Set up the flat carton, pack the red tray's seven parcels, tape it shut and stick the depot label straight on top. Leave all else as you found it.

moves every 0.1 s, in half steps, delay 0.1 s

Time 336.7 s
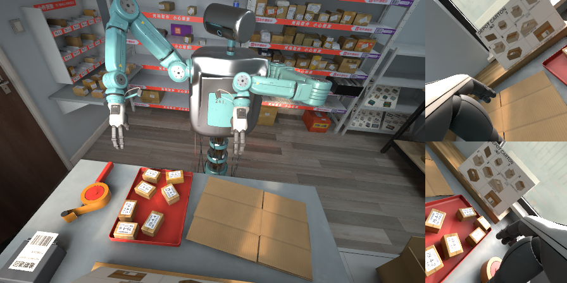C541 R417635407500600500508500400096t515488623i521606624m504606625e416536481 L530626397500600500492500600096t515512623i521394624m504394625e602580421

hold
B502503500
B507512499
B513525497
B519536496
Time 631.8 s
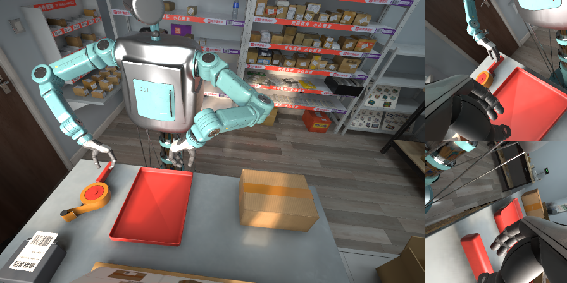C541 R382683411503591458600500507044t515518624i521577625m504576625e316606473 L483635374511599497597488479020t515471624i521436625m504436626e551598415

R498410513e481452521
R498416511
R500448507
hold
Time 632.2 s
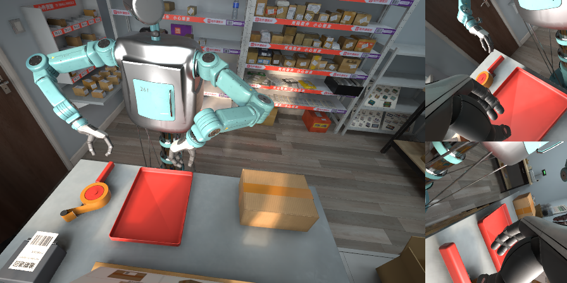C541 R382665413503591458600500507046t515517624i521577625m504577625e312597478 L483635374511599497597488479020t515471624i521436625m504436626e551598415

hold
L500500500
R500500500
hold
B500496504
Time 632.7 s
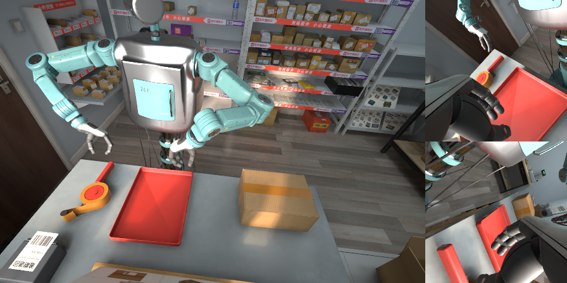C541 R382664413503591458600500508046t515517624i521578625m504577625e311596479 L483635374511599497597488479020t515471624i521436625m504436626e551598415

B500485517
B500470534
B501457549
B501449557
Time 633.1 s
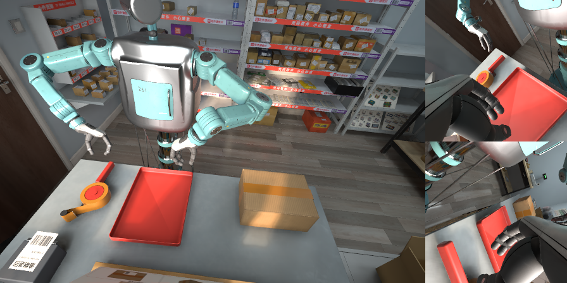C541 R380664411505591458599500513046t515517624i521578625m504577625e306596473 L484636378511599498598489485020t515471624i521436625m504436626e548598422

B501446560
B501450556
B501459547
B501472532
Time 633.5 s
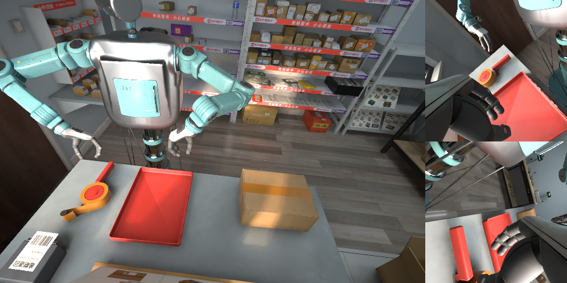C541 R371664404514591460595500532046t515517624i521578625m504577625e285596448 L478635391512599500599488504020t515471624i521436625m504436626e533598449

B500487515
hold
hold
hold
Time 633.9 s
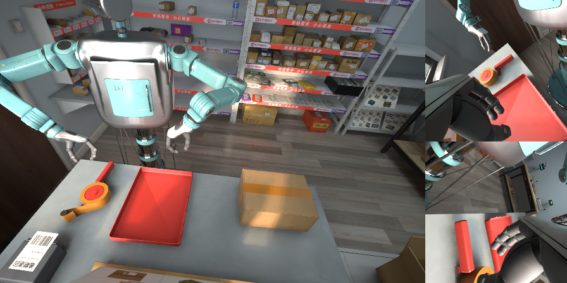C541 R369664402515591461593500536046t515517624i521578625m504577625e283596444 L477635394512599501599488509020t515471624i521436625m504436626e531598452

hold
hold
hold
hold
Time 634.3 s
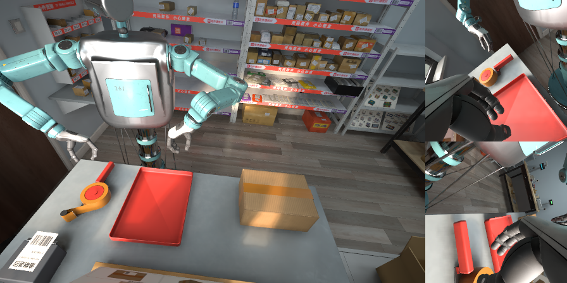C541 R370664402515591461593500536046t515517624i521578625m504577625e283596444 L478635394512599501599488508020t515471624i521436625m504436626e531598452

R499492483498512489500t500505500i500496500m500496500
R496486466497524479500i500495500
R496482459495528475500t500505500m500496500
R496482459495528475500t499500500i500499500m500499500
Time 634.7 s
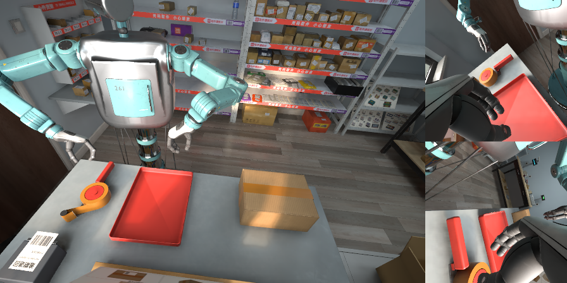C541 R369662397519588458596491525038t515521624i521574625m504574625e282596447 L478635394512599501599488508020t515471624i521436625m504436626e531598452

R497484457495530475500t500506499i500496499m500498499
R497486457495530475500t500501500i500498500m500498500
R499486458495528475500t500506499i500496500
R498488460495528475500t501515496i500491498m500495499
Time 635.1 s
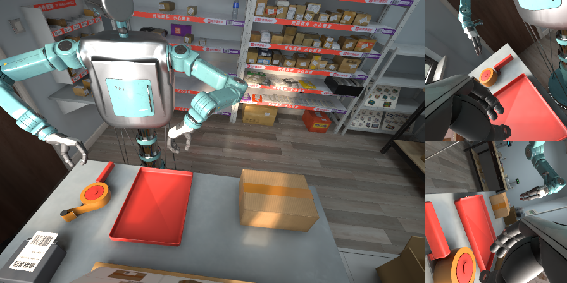C541 R369658388525583450596474505032t515524624i521571625m504572625e281597449 L478635394512599501599488508020t515471624i521436625m504436626e531598452

R499490458495530475500t500499500i500500501m499500500
R497490457495530475500i500503501m500500501
R499494458497530476500i500505501
R499496458497530476500t500496501
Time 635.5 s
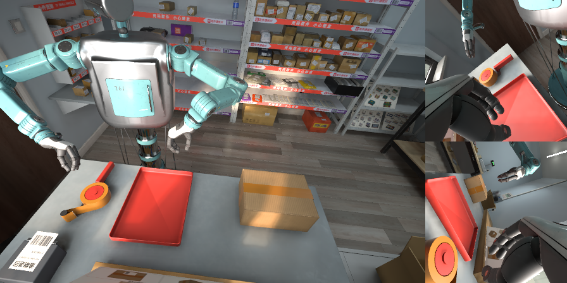C541 R369656379528576442589456486030t515526623i521570626m504571625e282600448 L478635394512599501599488508020t515471624i521436625m504436626e531598452

R499498458495530478500e513510480
R499500458497532479500
R500502457497532479500
R500506460499532480500
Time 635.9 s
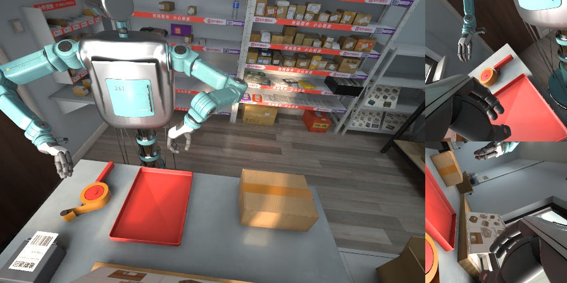C541 R369655370527571435577443470032t515523624i521570625m504571626e284601445 L478635394512599501599488508020t515471624i521436625m504436626e531598452

R499508461500532478500
R500508460499532480500
R500512460500532481500
R502512461502534482500
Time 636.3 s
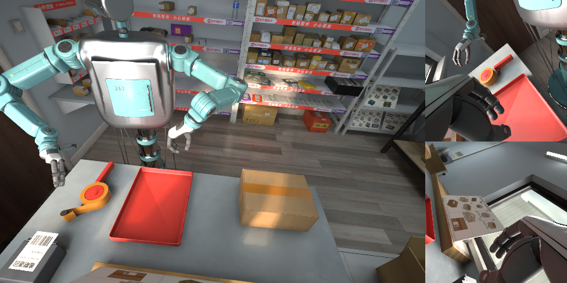C541 R369657360520567428555432452032t515523624i521570625m504571626e291610440 L478635394512599501599488508020t515471624i521436625m504436626e531598452

R501512462502534482500
R501514462502534482500
R501514462504534483500e541528474
R503516463505536484500e545526472
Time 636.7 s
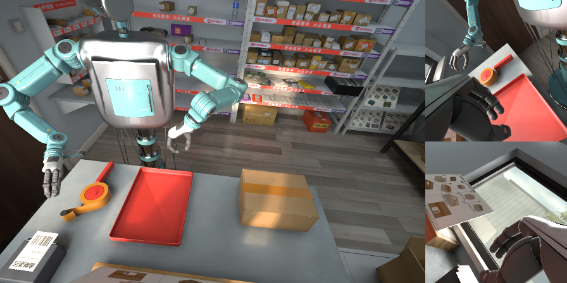C541 R368659353512566426535427441032t515523624i521570625m504571626e297615437 L478635394512599501599488508020t515471624i521436625m504436626e531598452

R503516463504536486500
R503516463504534486500
R503520463506532487500
R501524462505530489500
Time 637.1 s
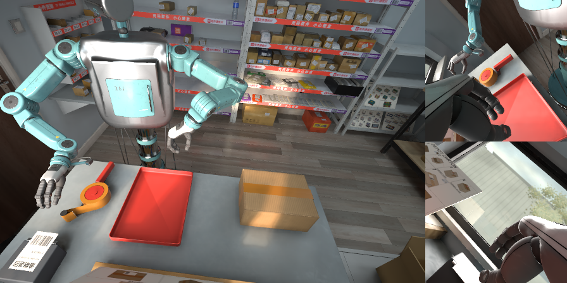C541 R368663344500569427507427432032t515523624i521570625m504571626e310623430 L478635394512599501599488508020t515471624i521436625m504436626e531598452

R500534464503522492500
R499544466503514495500
R498554467
R497556469500502500500e545514489
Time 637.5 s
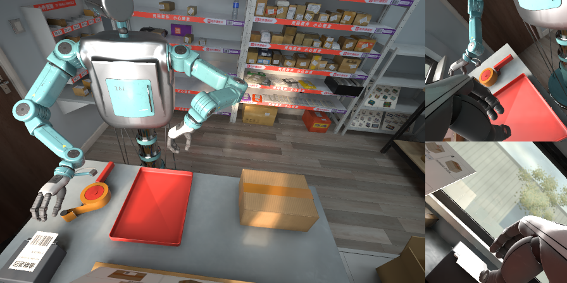C541 R368672336493571430493430429032t515523624i521570625m504571626e320628428 L478635394512599501599488508020t515471624i521436625m504436626e531598452

R498536482
R500510493
hold
hold
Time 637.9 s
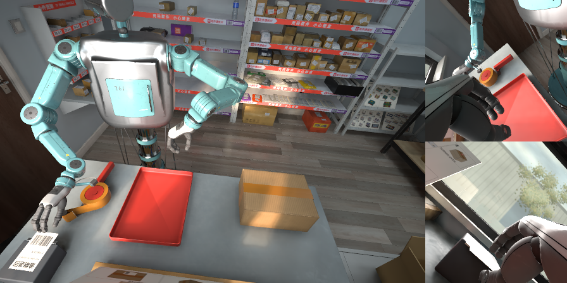C541 R368678332493571430493429430032t515523624i521570625m504571626e324629427 L478635394512599501599488508020t515471624i521436625m504436626e531598452

R498502489
R497506479
R498506474
R497506476
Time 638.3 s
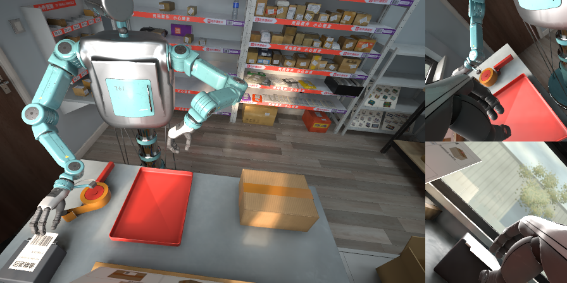C541 R367679329493571430493429430032t515523624i521570625m504571626e327629426 L478635394512599501599488508020t515471624i521436625m504436626e531598452

R495506475
R495506478
R497504486
hold
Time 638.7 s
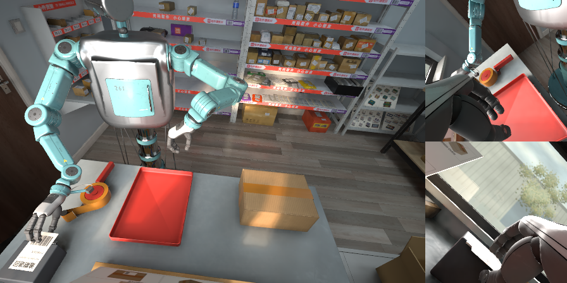C541 R366680325493571430493429429032t515523624i521570625m504571626e330629424 L478635394512599501599488508020t515471624i521436625m504436626e531598452

hold
Rt500502500i500498500m500497499
Rt500505500i500496500m500494499
Ri500496500m500495500
Rt500504500i500496500m500496500
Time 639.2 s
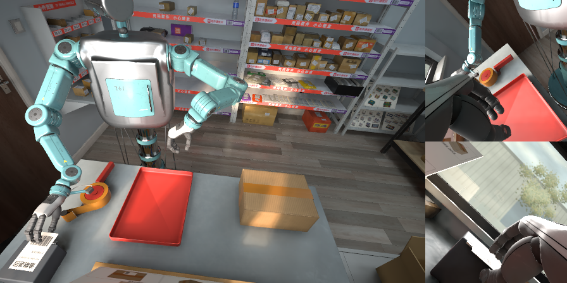C541 R366680325493571430493429430025t515527624i521567625m504566625e330629424 L478635394512599501599488508020t515471624i521436625m504436626e531598452

Rt500503500i500496500m500496500
Rt500503500i500496500m500495500
Rt500503500i500496500
Rt500503500i500496500m500496500
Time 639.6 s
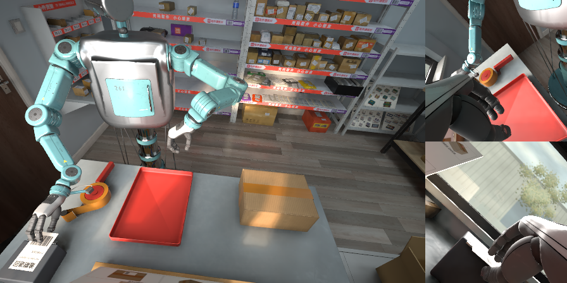C541 R366680325493571430493429430016t516530624i521563625m504561625e330629424 L478635394512599501599488508020t515471624i521436625m504436626e531598452

Rt500503500i500496500m500495500
Rt499504500i500495500m500495500
Ri500495500m500495500
Rt500504500i500495500m499500500
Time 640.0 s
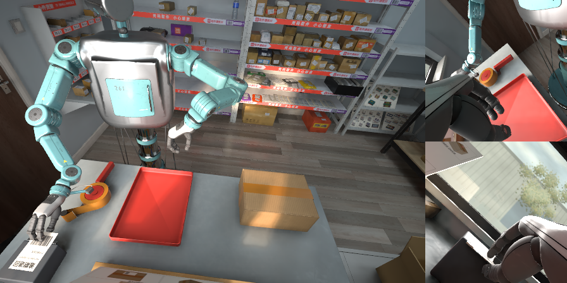C541 R366680325493571430493429430009t515533624i521558625m504557626e330629424 L478635394512599501599488508020t515471624i521436625m504436626e531598452

Rt500504500i500495500
Rt500501500i500499500m500498499
Rt501506498i500496498m500496499
Rt501511496i499492496m501494498
